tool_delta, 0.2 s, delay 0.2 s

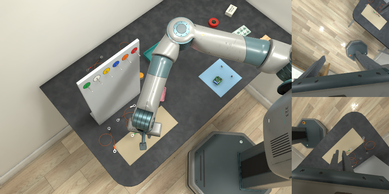R 16 1119 285, 6 100 4, -98 5 19, 15. L 235 793 -152, 0 100 0, 7 0 100, 128. Base. Camera 1294, 1 92 39, 100 -1 0

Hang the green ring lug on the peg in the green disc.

R472549583500500561500 L500500500500500500500
